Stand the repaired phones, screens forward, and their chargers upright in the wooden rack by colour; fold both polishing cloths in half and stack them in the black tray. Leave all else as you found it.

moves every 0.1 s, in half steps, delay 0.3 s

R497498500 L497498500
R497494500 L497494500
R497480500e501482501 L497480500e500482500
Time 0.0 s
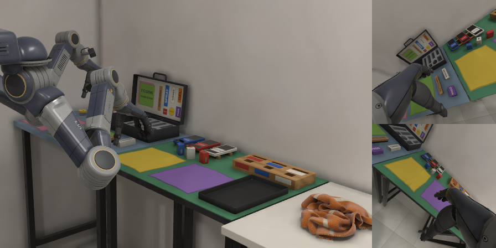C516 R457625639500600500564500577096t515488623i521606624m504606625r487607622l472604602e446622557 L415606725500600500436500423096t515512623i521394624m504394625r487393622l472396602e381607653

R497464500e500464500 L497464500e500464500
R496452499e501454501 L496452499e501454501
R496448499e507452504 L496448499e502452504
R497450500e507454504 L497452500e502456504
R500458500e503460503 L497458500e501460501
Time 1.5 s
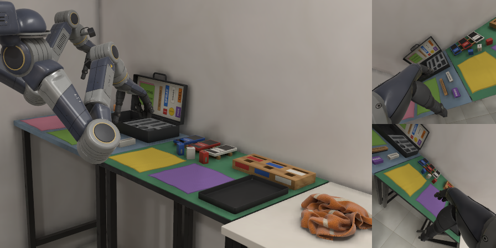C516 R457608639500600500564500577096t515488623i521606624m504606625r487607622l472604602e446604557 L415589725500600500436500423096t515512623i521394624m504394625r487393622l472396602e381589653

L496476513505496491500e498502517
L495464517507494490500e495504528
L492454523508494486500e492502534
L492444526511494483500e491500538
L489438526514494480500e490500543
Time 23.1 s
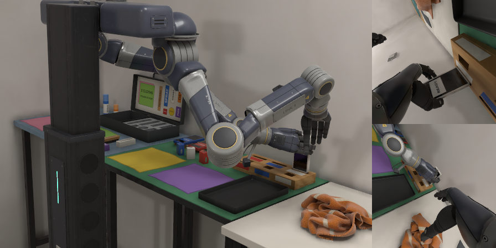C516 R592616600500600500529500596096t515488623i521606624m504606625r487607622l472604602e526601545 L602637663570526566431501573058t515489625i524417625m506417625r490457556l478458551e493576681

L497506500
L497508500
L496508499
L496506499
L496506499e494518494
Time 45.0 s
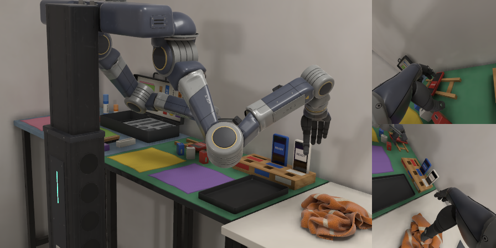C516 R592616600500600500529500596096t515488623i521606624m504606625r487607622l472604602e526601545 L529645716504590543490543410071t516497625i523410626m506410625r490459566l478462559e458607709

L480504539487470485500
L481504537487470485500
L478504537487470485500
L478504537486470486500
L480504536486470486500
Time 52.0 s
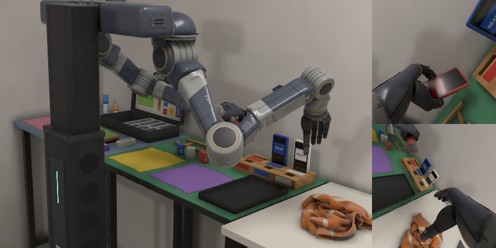C516 R592616600500600500529500596096t515488623i521606624m504606625r487607622l472604602e526601545 L548633715516574565422550462058t515490624i524417625m506417625r490457556l478458551e459594722

L515492481517526511500
L514496480520526508500
L514498483523526505500
L514500483523526505500e513476504
L514502483524526506500
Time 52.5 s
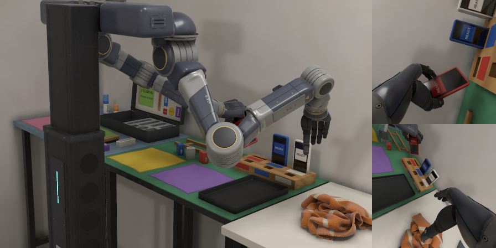C516 R592616600500600500529500596096t515488623i521606624m504606625r487607622l472604602e526601545 L553629710526567570410543492058t516490624i524417625m506417625r490457556l478458551e461587725

L514500483524526506500
L514500483523526505500
L512500484523526505500
L511502483524524506500
L512502484524524506500
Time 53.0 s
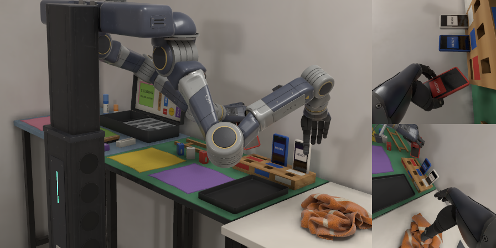C516 R592616600500600500529500596096t515488623i521606624m504606625r487607622l472604602e526601545 L559629705540552575409535524058t516490624i524417625m506417625r490457556l478458551e464581726

L514500483523526505500e514474500
L512500484523526505500e514472500
L512502484524526506500e513476498
L515506487521524507500e514476497
L517512491520522505500e515484493
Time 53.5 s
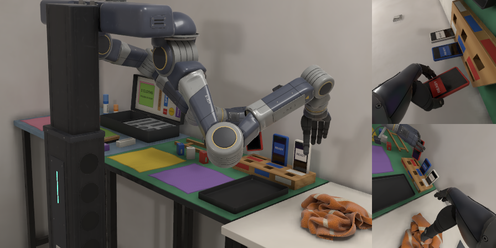C516 R592616600500600500529500596096t515488623i521606624m504606625r487607622l472604602e526601545 L564630700556537574417521552058t516490624i524417625m506417625r490457556l478458551e467575727

L517514494518520504500
L513512498513514504500
L506508500506506503500
L500502500
L497500500500502500500
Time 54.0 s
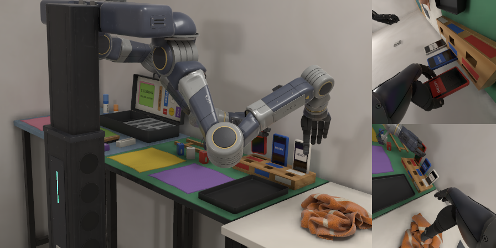C516 R592616600500600500529500596096t515488623i521606624m504606625r487607622l472604602e526601545 L570633697571525566431502573058t516490624i524417625m506417625r490457556l478458551e471570725

hold
hold
L497496500
Lt501465493i499516498
hold
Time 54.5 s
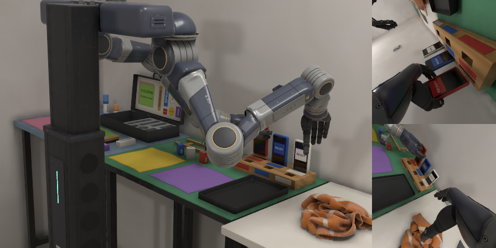C516 R592616600500600500529500596096t515488623i521606624m504606625r487607622l472604602e526601545 L570634697572525565433501574058t516490624i524417625m506417625r490457556l478458551e471570725

hold
L497500500501498501500
L497502500
L497504497501500501500
L497508497503500503500
L497510497
L497508500e496516499
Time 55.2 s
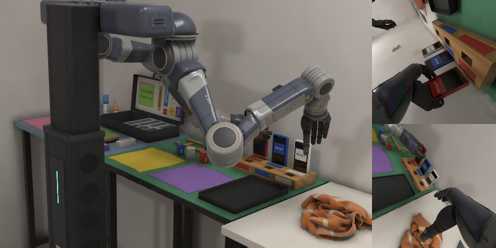C516 R592616600500600500529500596096t515488623i521606624m504606625r487607622l472604602e526601545 L570634697571525565432500574058t516490624i524417625m507417625r490457556l478458551e471570725

L497508500e492520500
L496508502e492520500
L497508500e496514499
L497508500500500500500e497514497
L497506500
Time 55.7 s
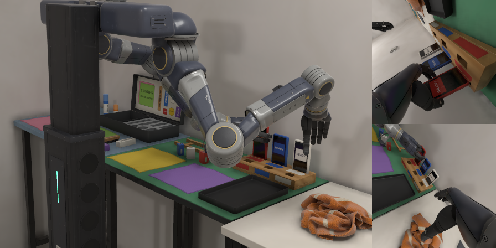C516 R592616600500600500529500596096t515488623i521606624m504606625r487607622l472604602e526601545 L571637696571525566432498574058t516490624i524417625m507417625r490457556l478458551e471573724

L497508500
L497510500
L496508499
L496506499
L497506500
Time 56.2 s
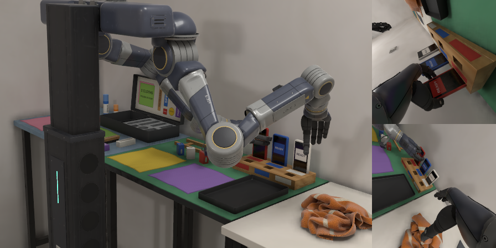C516 R592616600500600500529500596096t515488623i521606624m504606625r487607622l472604602e526601545 L571639696571526566432498574058t516490624i524417625m507417625r490457556l478458551e470577724

L497504500
hold
hold
L497498500
hold
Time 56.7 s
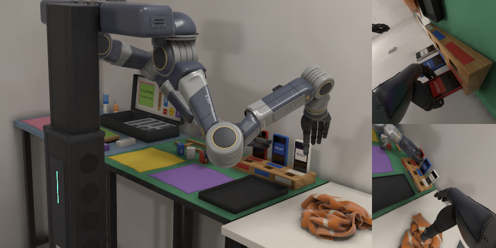C516 R592616600500600500529500596096t515488623i521606624m504606625r487607622l472604602e526601545 L570642696571526566432498574058t516490624i524417625m507417625r490457556l478458551e470578723

Lt500482498i500508500m499509499
Lt499500500i500501500m500501500
Lt500501500i500499500m500499500
Lt500502500i500497500m500497500
Lt500502500i500496500m500496500
Lt500508500i500493500m500493500r500501502l500501501
Lt499505500i500496500m500496500r500503503l500501504
Lt499502500i500499500r500502506l500501503
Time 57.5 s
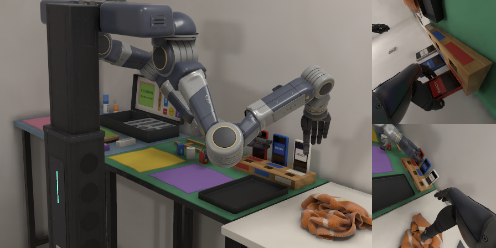C516 R592616600500600500529500596096t515488623i521606624m504606625r487607622l472604602e526601545 L570642696571525566432498574064t516493624i524414626m506415625r490457556l478458551e470578723

L493498496t499498500r500501504l501501505
L483494489499498501500t500498500
L467490485496496502500r500500502l501501504
L453488488490492502500r500500502e486496514
L446490499483486503500r500500502
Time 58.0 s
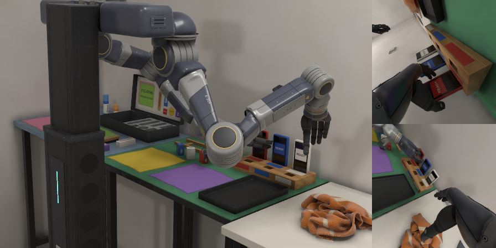C516 R592616600500600500529500596096t515488623i521606624m504606625r487607622l472604602e526601545 L570642696571526566432498574072t515497625i524410626m506410625r490460562l478460556e470578723

L446492510477480503500r500500502
L447494518473478505500r500500502
L444496521475478506500
L444496521475478506500r500500501e464502521
L445496523473478505500e462502519
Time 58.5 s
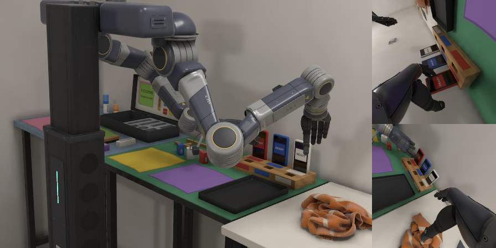C516 R592616600500600500529500596096t515488623i521606624m504606625r487607622l472604602e526601545 L555640696560540569422507563071t515497625i524410626m506410625r490460565l479461559e462579729

L445496523473478505500e459504519
L445498523475478506500e458504518
L445498523476476505500e457504517
L445502523475478506500
L445504523475478506500
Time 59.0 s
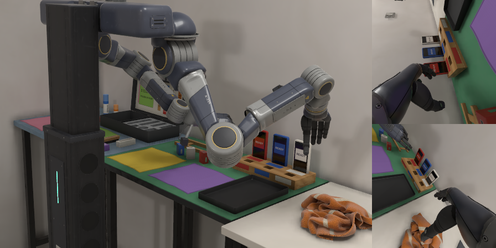C516 R592616600500600500529500596096t515488623i521606624m504606625r487607622l472604602e526601545 L541640701544559568412515544071t515497625i524410626m506410625r490460566l479461559e452579734

L445504523473478505500
L445506523473478505500
L445506523475478506500e451496511
L445506523475478506500e451492511
L445508525475478506500e445492508
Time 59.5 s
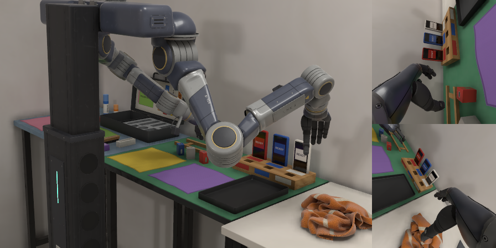C516 R592616600500600500529500596096t515488623i521606624m504606625r487607622l472604602e526601545 L526641707527577558404519520071t515497625i524410626m506410625r490460566l479461559e438581738

L448510525475478506500e445494506
L455512524477480503500e451494503
L467514521483486503500e463494501
L481514515489492503500
L492510509496496502500
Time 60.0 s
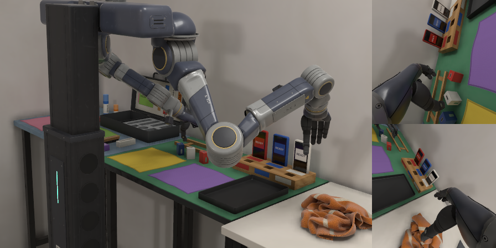C516 R592616600500600500529500596096t515488623i521606624m504606625r487607622l472604602e526601545 L511645713512590542401515495071t515497625i524410626m506410625r490460566l479461559e423580741

L497504503499498501500
hold
hold
hold
hold
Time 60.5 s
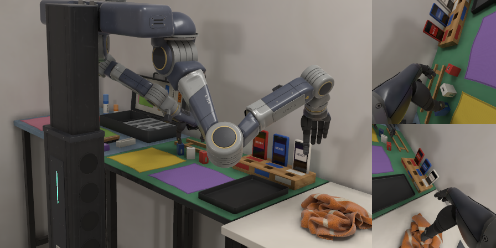C516 R592616600500600500529500596096t515488623i521606624m504606625r487607622l472604602e526601545 L507647716508593536401513489071t515497625i524410626m506410625r490460566l479461559e417579741

L496506502t500492500i499508500m500508500
L497512503t500489500i499511500m500512500
L497520503t500489500i500511500m500511500
L497528500t500496500i500502500m500502500
L497528500501502499500t501484498i500507499m500507498r500500498l500500498
L497524500t500501500i500501500m500501500r500500501l500500501
L499518499t500489498i499508499m500508499r500500499l500500499
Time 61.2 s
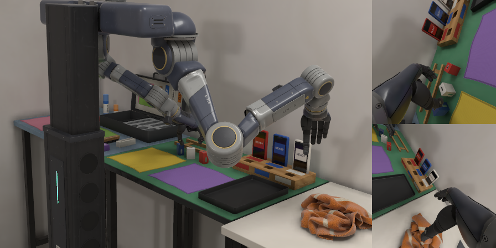C516 R592616600500600500529500596096t515488623i521606624m504606625r487607622l472604602e526601545 L507650716508593536401513488051t515487625i523420626m506421625r490460566l479461559e417581740

L497512500t499505500i500499500m500498501r500500501l500500501
hold
Lt500506501
Lm500499500
hold
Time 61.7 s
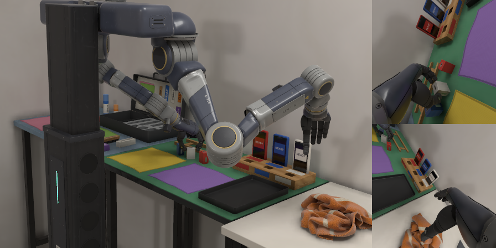C516 R592616600500600500529500596096t515488623i521606624m504606625r487607622l472604602e526601545 L507656716509593536401513489038t515479624i523426625m506425625r490460565l478461559e416585738

Lt500495500i500504500m500504500
Lt500488500i500511500m500512500
Lt500491499i500504500m500504499r500500499l501500499
Lt500499500i500501500m500502500r500499500l501500500
Lt501493498i500504499m500505498
Lt502479494i499512497m499513496r500500498l500499498
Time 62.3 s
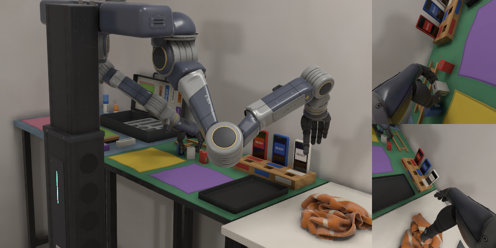C516 R592616600500600500529500596096t515488623i521606624m504606625r487607622l472604602e526601545 L507656716509593536401513489030t515476625i524430625m507430626r490460566l478461560e416585738

Lt503466487i498518495m499518493r500500497l500500497
Lt504464485i498518494m499517493r500500497
Lr500500497l501500498
L499492499m499517493r500500497l501499498
L499482499r500500497l501499498
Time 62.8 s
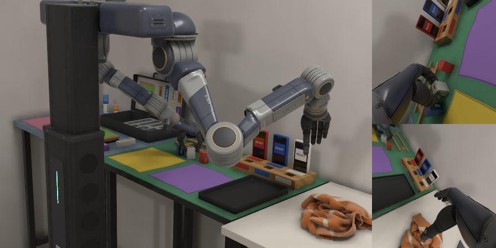C516 R592616600500600500529500596096t515488623i521606624m504606625r487607622l472604602e526601545 L507656716509593536401513489026t515473624i524432625m506432624r490460563l479461557e416585738

L498462493t503467486i498517495m499516494r500500497l500500498e507474513
L502444486500504500500t503469488i498515496m500515495l500500498
L519434474500510500500t502471489i498514496m500514495r500499497l500500498
L534430464500514500500t502473490i498514496m500514495l500499498
L547430456500518500500t502475491i498513496m499513495e560458513
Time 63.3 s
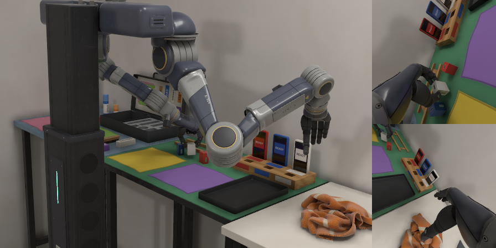C516 R592616600500600500529500596096t515488623i521606624m504606625r487607622l472604602e526601545 L508648715509593536401513491026t515473624i524432625m506432625r490460559l479460553e417580740

L557434455500520500500t502476493i498512497m499512496r499499499e567454511
L560436455500520500500t502477493l500499499e571454504
L560438455499520499500r499498499e566452500
L560448452499522499500t502477493i499511497m500511496
L562466452500522500500
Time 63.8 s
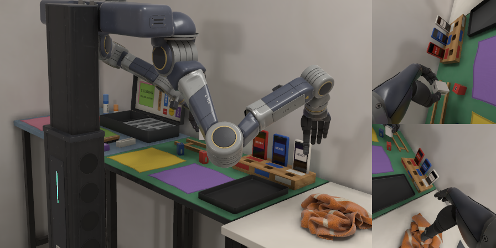C516 R592616600500600500529500596096t515488623i521606624m504606625r487607622l472604602e526601545 L520632705514593534401513505026t515474624i523432625m506432625r490458556l479459551e429571743

L567490450500524500500t502475492i499512497m500512496
L569510447500524497500e564500476
L571520446500526497500t502474491e569500469
L572526444499526499500
L572528444499526499500
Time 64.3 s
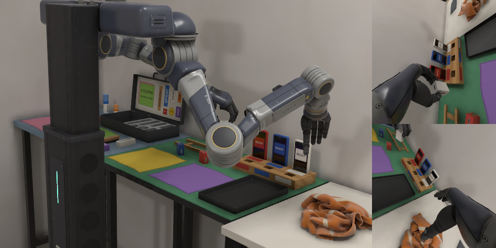C516 R592616600500600500529500596096t515488623i521606624m504606625r487607622l472604602e526601545 L541624689522593530405513529026t515474624i523432625m507432625r489457556l478458551e452562739

L572528444500526497500
L571528446501526499500e569494447
L571530446500526500500e571486440
L572530447499526499500e565492435
L569528447499526499500e560492428
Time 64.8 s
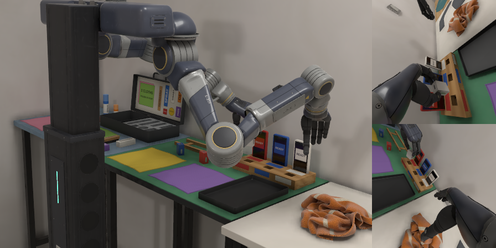C516 R592616600500600500529500596096t515488623i521606624m504606625r487607622l472604602e526601545 L562632673528593524415513551026t515474624i523432625m507432625r489457556l478458551e471562726

L564524453500522497500
L561522459500520497500
L554524463500520497500
L549528469501518499500
L538530481500512500500
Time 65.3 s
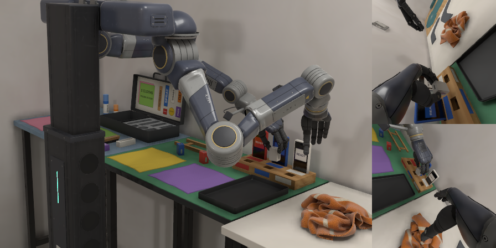C516 R592616600500600500529500596096t515488623i521606624m504606625r487607622l472604602e526600545 L582639659533593516429513569026t515474624i523432625m507432625r489457556l478458551e487564707

L518526492500506500500
L504516501
hold
hold
hold
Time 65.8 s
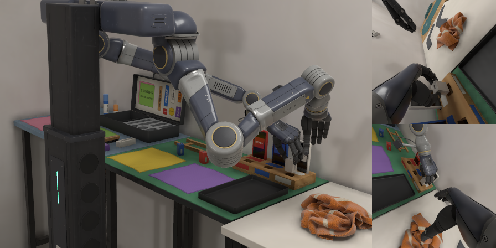C516 R592616600500600500529500596096t515488623i521606624m504606625r487607622l472604602e526600545 L592645653534593513436513576026t515474624i523432625m507432625r489457556l478458551e489577694

hold
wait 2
L494502500501502501500
L494506500
L496508499501500501500
L496506499
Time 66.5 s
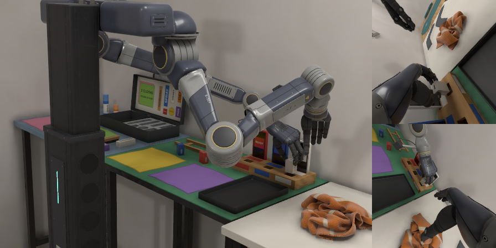C516 R592616600500600500529500596096t515488623i521606624m504606625r487607622l472604602e526600545 L592646654534593513436513576026t515474624i523432625m507432625r489457556l478458551e489577693

L496506499
L496508499
L496508499
L497506500500500500500
L497506500
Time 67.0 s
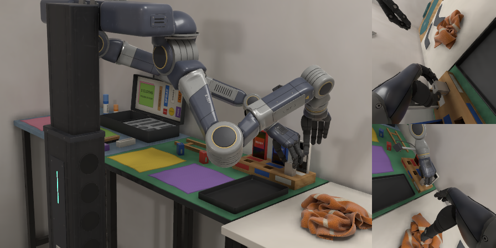C516 R592616600500600500529500596096t515488623i521606624m504606625r487607622l472604602e526600545 L591648654533593514436512576026t515474624i523432625m507432625r489457556l478458551e489578692

L496508499
L494508500
L494508500
L496508502
L497506500t502475492m499513495
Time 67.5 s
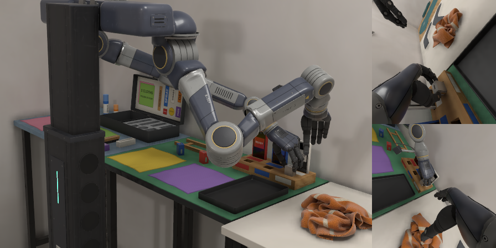C516 R592616600500600500529500596096t515488623i521606624m504606625r487607622l472604602e526600545 L591651653533593514436512576026t515474624i523432625m507432625r489457556l478458551e489581689

L497504500
L496502499
hold
L494500500
hold
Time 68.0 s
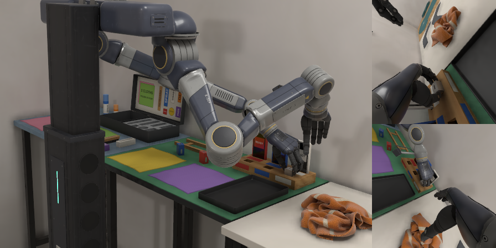C516 R592616600500600500529500596096t515488623i521606624m504606625r487607622l472604602e526600545 L592653654533593514436512576026t515474624i523432625m506432625r489457556l478458551e489582688

hold
Lt501486497i499507499m500507498
Lt500499500i500501500m500501500
Lt500501500i500499500m500499500
Lt500502500i500497500m500497500
Lt500503500i500496500m500497500
L497498500t501507500i500493500m500493500r500501502l500501501
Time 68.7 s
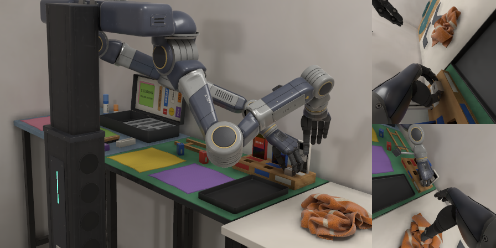C516 R592616600500600500529500596096t515488623i521606624m504606625r487607622l472604602e526600545 L591653653533593514436512576029t514475624i523431626m506431626r489457556l478458551e489582688

Lt501509500r500502504l500502504
Lt501509500r501503505l500501503
Lt501507500r500501506l501501505
hold
L494492500t502504500r500499503l500500503
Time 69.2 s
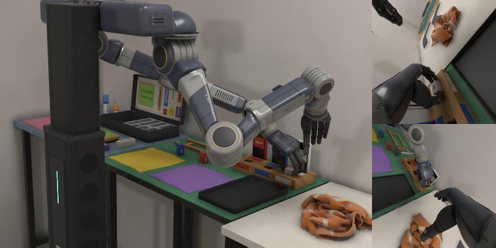C516 R592616600500600500529500596096t515488623i521606624m504606625r487607622l472604602e526600545 L592654653533593514436512576043t514482624i523424626m506423626r490459559l478460553e489582687

L490478496t502503500r500500502l500500502
L480464498t501499500r500500502e503472547
L463456507500502500500t499496500
L443464525500504503500l501500501
L428476544500506503500
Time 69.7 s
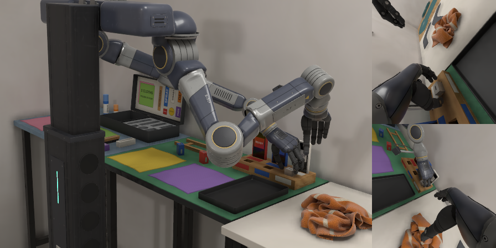C516 R592616600500600500529500596096t515488623i521606624m504606625r487607622l472604602e526600545 L591651653533593514436512576049t516487624i524423626m506423626r490459565l478460558e489581690

L418488557502508504500r500501500e451480589
L417492564502510504500e443486583
L417492567502510504500e435494577
L417492567502510504500e427500571
L417494567502510504500e422502564
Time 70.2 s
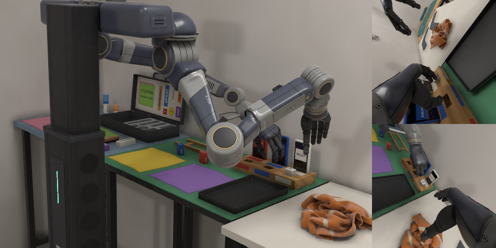C516 R592616600500600500529500596096t515488623i521606624m504606625r487607622l472604602e526601545 L573644664532594513440509580046t515484624i523423626m506423626r490460566l479460559e481572713

L417494567502508504500e422504556
L418494569502508504500e418506549
L420496567502510504500e415510540
L418498566502510504500e413512533
L418500569502510504500e414512526
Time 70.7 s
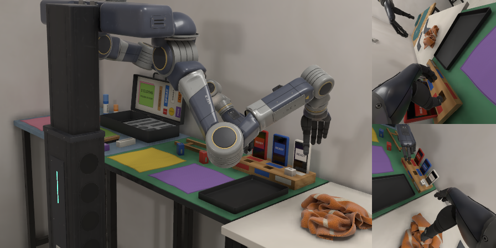C516 R592616600500600500529500596096t515488623i521606624m504606625r487607622l472604602e526601545 L550643682530595512447506584046t515484624i523423626m506423626r490460566l479460559e461570733

L418500569502510504500e414510521
L420502567502508504500e415510513
L420502567502508504500e418508508
L418502569500510503500e421506502
L420504570502510504500e426504499
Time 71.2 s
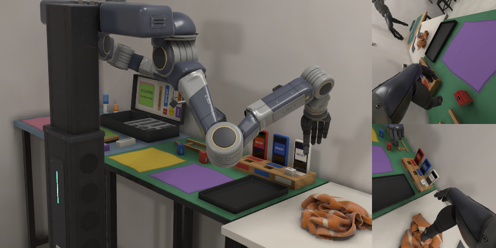C516 R592616600500600500529500596096t515488623i521606624m504606625r487607622l472604602e526601545 L528643701528595511454503589046t515484624i523423626m506423626r490460566l479460559e436573742

L420504570502510504500e432500496
L422504567502508504500e440500493
L431506561502508504500e450500491
L446510551500506503500e469504492
L470512535500504503500e487504496
